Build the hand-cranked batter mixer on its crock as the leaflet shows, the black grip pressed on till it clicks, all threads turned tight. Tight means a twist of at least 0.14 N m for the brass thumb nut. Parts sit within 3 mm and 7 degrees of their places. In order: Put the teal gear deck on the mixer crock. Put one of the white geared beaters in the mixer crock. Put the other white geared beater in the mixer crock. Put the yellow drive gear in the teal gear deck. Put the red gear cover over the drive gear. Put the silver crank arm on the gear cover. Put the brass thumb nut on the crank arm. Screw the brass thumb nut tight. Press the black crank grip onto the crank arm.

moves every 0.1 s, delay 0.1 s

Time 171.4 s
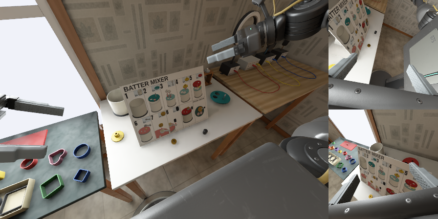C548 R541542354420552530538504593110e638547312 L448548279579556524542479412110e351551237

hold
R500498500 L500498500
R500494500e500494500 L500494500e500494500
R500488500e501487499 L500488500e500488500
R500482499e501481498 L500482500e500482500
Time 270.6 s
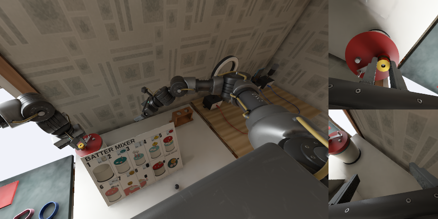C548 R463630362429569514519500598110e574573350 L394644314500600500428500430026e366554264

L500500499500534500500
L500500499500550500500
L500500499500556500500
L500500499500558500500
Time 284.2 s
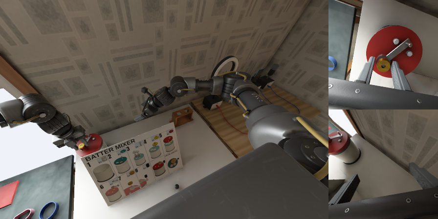C548 R463630362429569514519500598110e574573350 L394645314500600500581500559037e367551266

L500500500500447500500
L500500500500447500500e500501500
L500500499500448500500e500498500
L500500500500447500500
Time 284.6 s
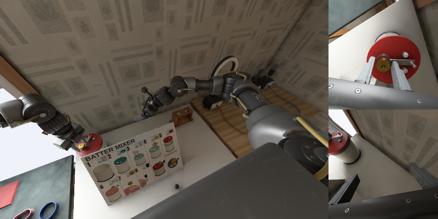C548 R463630362429569514519500598110e574573350 L394645314500600500518500598037e367552265

L500500500500451500500e500499501
L500500500500468500500
hold
hold
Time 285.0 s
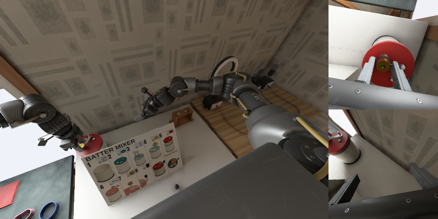C548 R463631362429569514519500598110e574573350 L394646314500600500462500593037e367552266

L500500500500500500500
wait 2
L500499499500500500463
hold
L500500500
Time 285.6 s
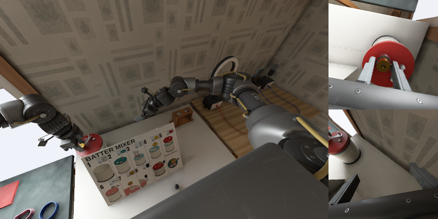C548 R463631362429569514519500598110e574573350 L394645314500600500462500592028e367552265

hold
hold
hold
L501500500500513500500
L501500500500535500500
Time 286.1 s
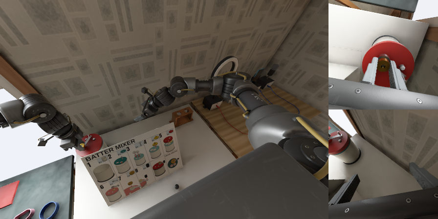C548 R463631362429569514519500598110e574573350 L394645314500600500462500592025e367552266

L501500500500551500500
L500500499500557500500e503487503
L500500499500558500500
L500500499500558500500
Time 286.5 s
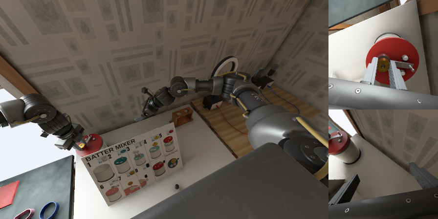C548 R463631362429569514519500598110e574573350 L394645314500600500523500597025e368549266

L500500499500558500500
L500500499500558500500
L500500499500558500500e504488503
L500500499500558500500
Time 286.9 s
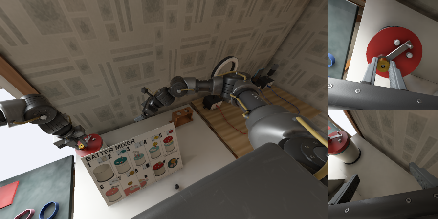C548 R463631362429569514519500598110e574573350 L394645314500600500588500548025e369545268

L500500499500558500500e503494502
L500500499500558500500
L500500499500558500500e500499500
L499500499500558500500e500500500
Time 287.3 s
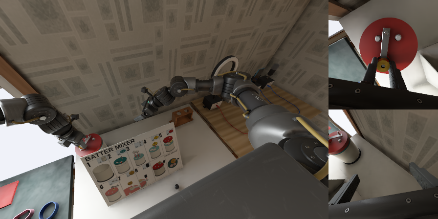C548 R463630362429569514519500598110e574573350 L394645314500600500595500468025e371540269

L499500499500558500500e499500499
L499500499500558500500e499501499
L499501499500550500500
L499502499500535500500
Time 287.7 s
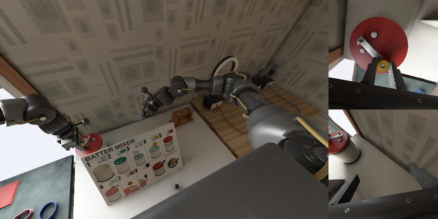C548 R463630362429569514519500598110e574573350 L394645314500600500539500408025e371541269

L499503499500523500500
L499503499500519500500
L499503499500518500500
L499503499500518500500
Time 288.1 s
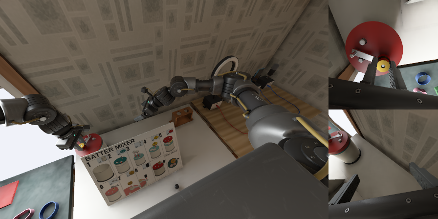C548 R463630362429569514519500598110e574573350 L394645314500600500499500400025e371539269

L499503499500518500500
L499503500500518500500
L499503500500514500500
L499503500500507500500
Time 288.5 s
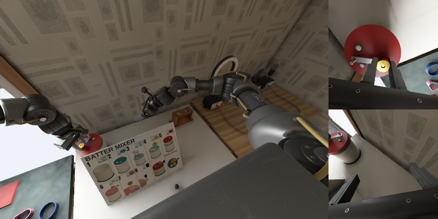C548 R463630362429569514519500598110e574573350 L394645314500600500474500403025e372538270

hold
hold
L499502500
L499501500
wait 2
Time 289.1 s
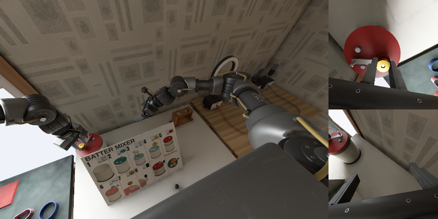C548 R463630362429569514519500598110e574573350 L394645314500600500468500405025e372538270

L499502500500502500500
L499503500500504500500
L499503499500508500500
L499503499500510500500
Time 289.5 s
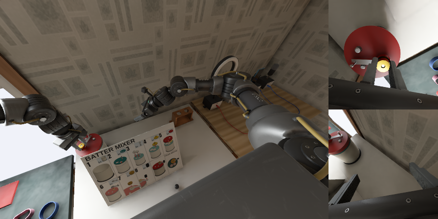C548 R463630362429569514519500598110e574573350 L394645314500600500464500407025e372538270

L499503499500507500500
hold
hold
L499502499500501500500
L499501499
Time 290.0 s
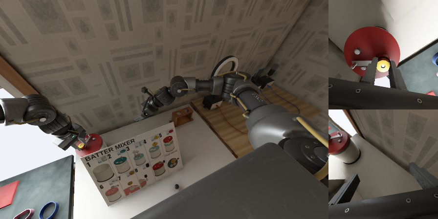C548 R463630362429569514519500598110e574573350 L394645314500600500457500410025e373537270

hold
hold
L500501499500500500523
hold
hold
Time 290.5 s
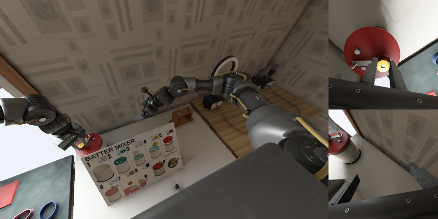C548 R463630362429569514519500598110e574573350 L394645314500600500457500410031e373537270

hold
L500492500
L501480500
L506469497500499498500
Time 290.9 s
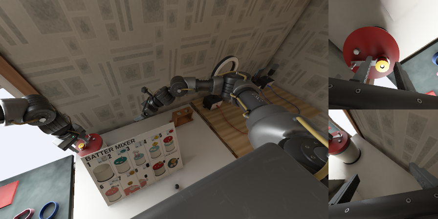C548 R463630362429569514519500598110e574573350 L394645314500600500457500410048e373537270

L515462492500498495500
L522458488500497492500
L526456485500495490500
L530458484500494489500
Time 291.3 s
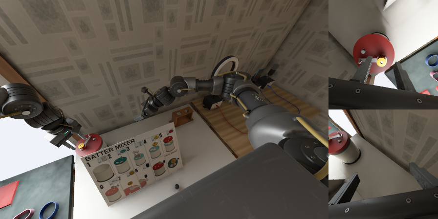C548 R463630362429569514519500598110e574573350 L399630311506600501459503409048e370527264

L534462482499493488500
L539467481498491487500e491488481
L543472480498490486500e490493482
L546479479498489486500e490502486
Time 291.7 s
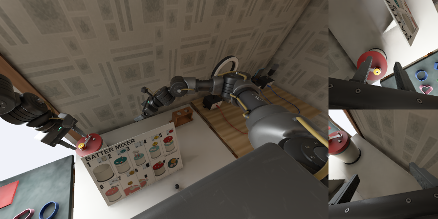C548 R463630362429569514519500598110e574573350 L413614304522597502470509405048e366520255

L549487478498487486500e489508489
L550496479498486486500e491514495
L550504480499487486500e493519500
L550511481499487487500e496524507
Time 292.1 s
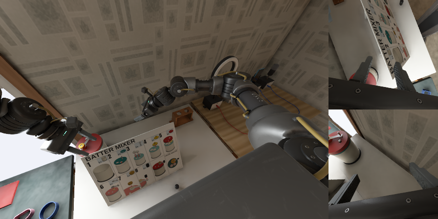C548 R463630362429569514519500598110e574573350 L433608296540592506489511401048e362523251

L550516483499487488500e501527515
L548520484499488489500
L547523485500489489500
L545526486501489490500
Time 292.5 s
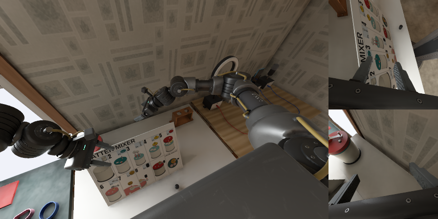C548 R463630362429569514519500598110e574573350 L453614289553584513508510401048e363533256

L543528486501489491500
L541530487500490491500
L541532487500491491500e520562518
L539534488501491492500e521568511
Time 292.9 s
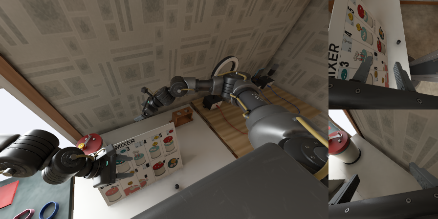C548 R463630362429569514519500598110e574573350 L471625283561576522524509403048e368553267

L538535489501491493500e521575502
L537537489501491493500e520582488
L536537489501491493500
L535539489501491493500
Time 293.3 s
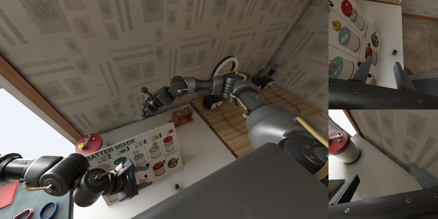C548 R463630362429569514519500598110e574573350 L487639279565569531537506407048e377582268

L534539489501492493500
L531540489501492494500
L530540490501492495500e529563440
L527537492501493495500e529547450
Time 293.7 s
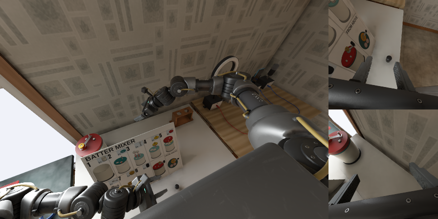C548 R463630362429569514519500598110e574573350 L501655275567563539548503413048e387616249

L522531493501494496500e526533461
L514522495501495497500
L507510498
hold
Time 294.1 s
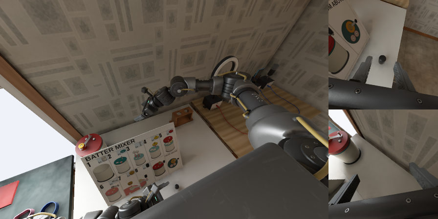C548 R463630362429569514519500598110e574573350 L510667272567559545556500417048e397631233

L500500500500500500500
hold
L501502501500500500496
L507512505
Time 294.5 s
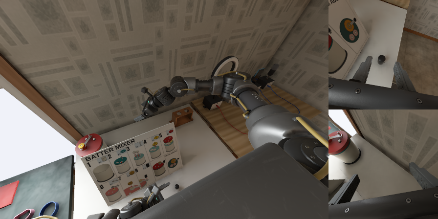C548 R463631362429569514519500598110e574573350 L511668272567558546557500418048e398632232

L513522510
L516525512
L515521511
L512516508
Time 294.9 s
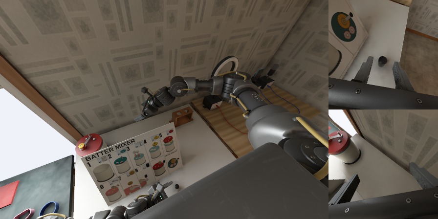C548 R463631362429569514519500598110e574573350 L515675275567558546557500418044e403634233

L509511505
L505505502
L501502501
hold
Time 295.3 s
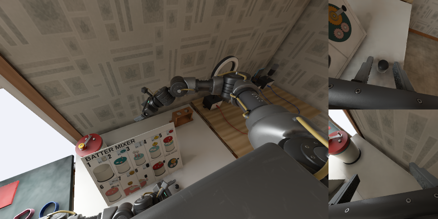C548 R463631362429569514519500598110e574573350 L519680278567558546557500418044e408635235

hold
hold
L500500500500500500460
L500500500500500500460
L500500500500500500460
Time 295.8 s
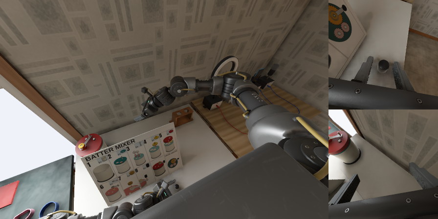C548 R463631362429569514519500598110e574573350 L519680278567558546557500418044e408635235

L500500500500500500460
hold
hold
L500497499
L500486500
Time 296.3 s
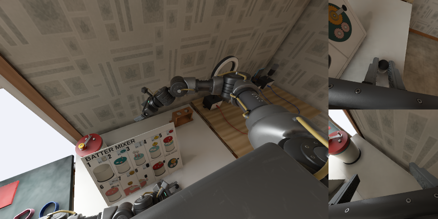C548 R463631362429569514519500598110e574573350 L519680278567558546557500418021e408635235

L498474501
L491464505
L483458510499499499500
L476455513499498498500
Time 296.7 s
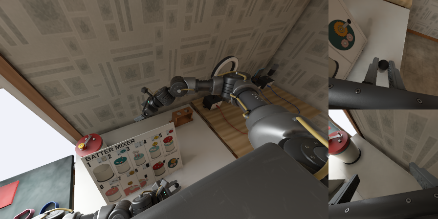C548 R463630362429569514519500598110e574573350 L518671279567558546557500418021e405633237

L473455515500498498500e471473524
L471456515500498499500e469467528
L469457516499497499500e469460531
L468458515499497499500e468454531
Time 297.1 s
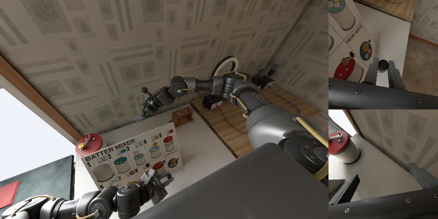C548 R463630362429569514519500598110e574573350 L507652284567557548559498419021e393623246

L466459515499497499500e468446531
L465461515499497500500
L463461516499496500500
L461464515499496500500
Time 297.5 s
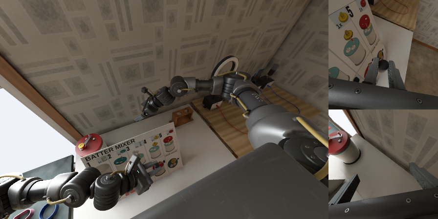C548 R463630362429569514519500598110e574573350 L493635290565557550563497422021e380601258

L459465515499495500500
L458467514499495500500
L456469514499494501500e471442486
L454472514499493501500e472446478
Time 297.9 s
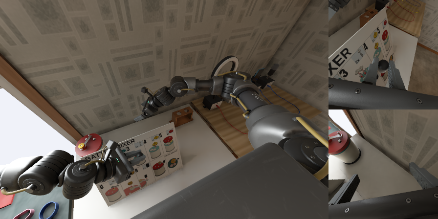C548 R463630362429569514519500598110e574573350 L476620296562557554568496427021e367576259

L452475514499493501500e474453469
L450478514499492501500e475461463
L449482514499491502500
L447486514499490502500
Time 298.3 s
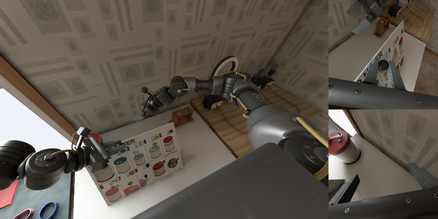C548 R463630362429569514519500598110e574573350 L456610302555559559575496434021e355556247

L446490514500489502500
L445495514500488502500
L444499514500487502500
L445505515500487502500
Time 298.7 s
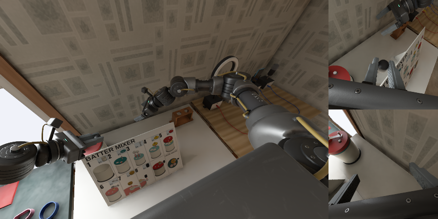C548 R463631362429569514519500598110e574573350 L433605307544561566584497446021e349550230

L446512515501486502500e495506474
L449521513502485502500e495511478
L453528511502485501500
L461535508502487500500
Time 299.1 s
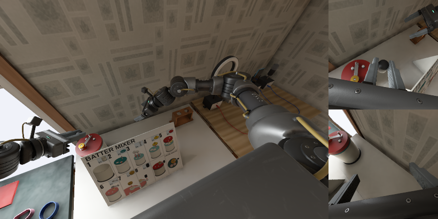C548 R463630362429569514519500598110e574573350 L411610313529561574593500464021e346553219

L468540505502489500500
L477538502502492499500
L484531500502495499500
L492518499
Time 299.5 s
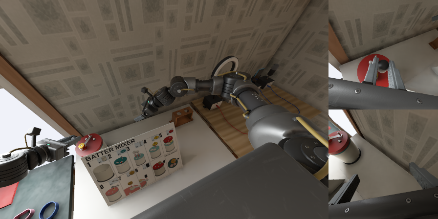C548 R463630362429569514519500598110e574573350 L397625316517559579598500479021e347563214

hold
hold
hold
hold
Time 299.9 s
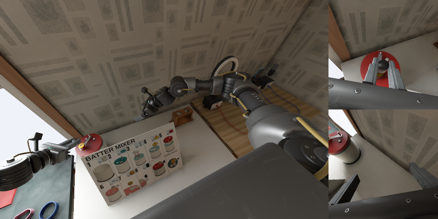C548 R463630362429569514519500598110e574573350 L395630315515558580598500481021e347566213

hold
L501500500
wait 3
L502506515498500500500
L503512529497500501500e505500536
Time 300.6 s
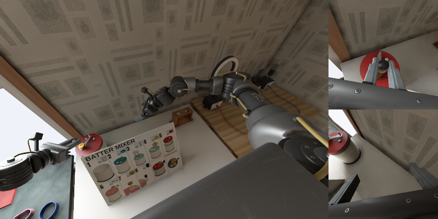C548 R463631362429569514519500598110e574573350 L395630315516558580598500481021e347566213

L504515538496500501500e508503543
L504515536496500501500e510504540
L503513526
L501511514499499500500
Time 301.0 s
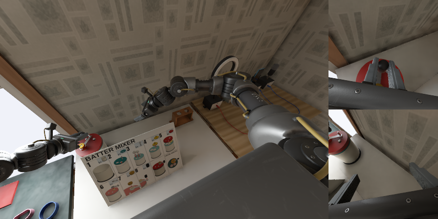C548 R463631362429569514519500598110e574573350 L396636329515562577598499481021e350567228

L500510505
L501508501500500500500
L500508499
L500509499
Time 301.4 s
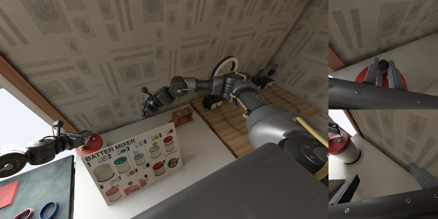C548 R463630362429569514519500598110e574573351 L397640333515563576598499482021e352569233

L500508499
L500507499
hold
hold
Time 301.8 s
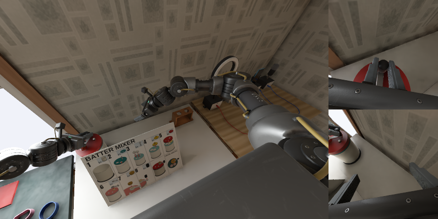C548 R463630362429569514519500598110e574573350 L396643332515563576598499481021e352571233

hold
L500505500
L500508500
L500511499
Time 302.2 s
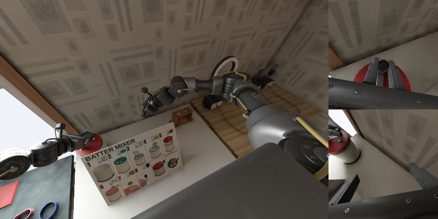C548 R463630362429569514519500598110e574573350 L396643333515562577598500481021e352572233

L500513499
L500513499
hold
L500513499
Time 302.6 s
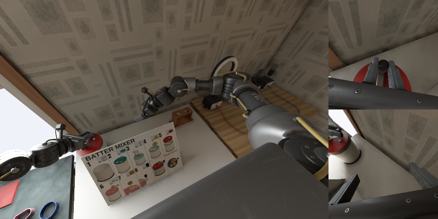C548 R462630362429569514519500598110e573573351 L396644333515561578598500482021e352573233

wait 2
L500510499
L500507499
L500504499
L500501499
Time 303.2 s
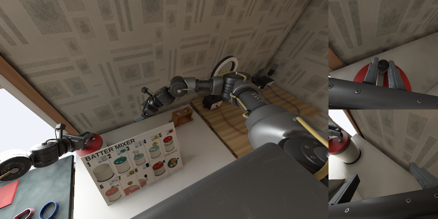C548 R463630362429569514519500598110e574573351 L396643333515562577598500482021e352573233

L500498499
L500497499
L500496500
hold
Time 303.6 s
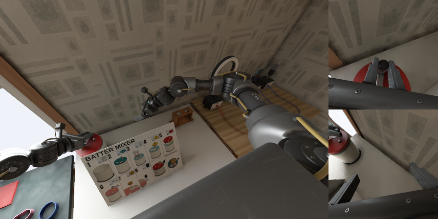C548 R463630362429569514519500598110e574573350 L397643332515563576598499481021e352572232

hold
hold
L500504499
L501507499
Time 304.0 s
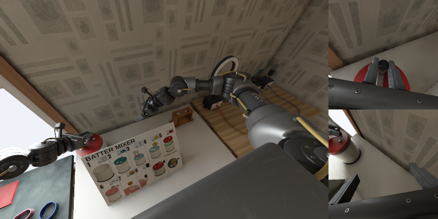C548 R463630362429569514519500598110e574573350 L396643333515563576598499481021e352571233

L501506499
L500504499
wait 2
L500504499499500500540
L500504499499500500540
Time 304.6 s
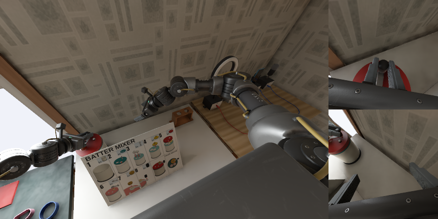C548 R463630362429569514519500598110e574573350 L396644333515563577598500481021e352572233

L500504499500500500540
L500503500500500500540
L500500500500500500530
hold
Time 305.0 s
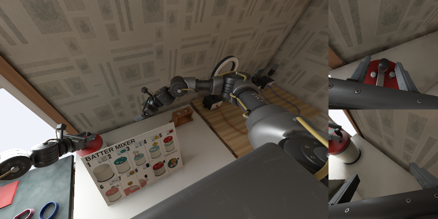C548 R463630362429569514519500598110e574573350 L397645332515563576598500481060e352573233

hold
hold
L500494497
L499482492
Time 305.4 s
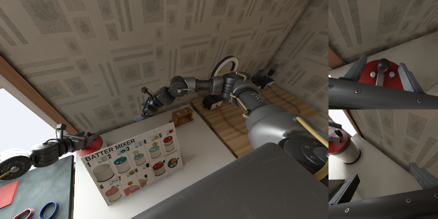C548 R463630362429569514519500598110e574573350 L397644332515563576598500481070e352573233

L498469488500498500500e492479488
L499459486501495500500e492474488
L502454486501490500500
L505452488502486500500
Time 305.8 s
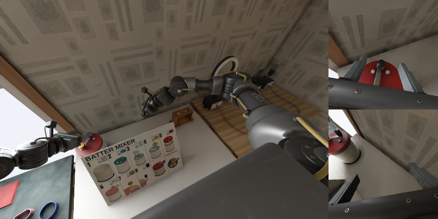C548 R463630362429569514519500598110e574573350 L396631327511562577599500486070e350565229

L506454491502485500500
L505461493501486500500
L504473496501490500500
L501488499
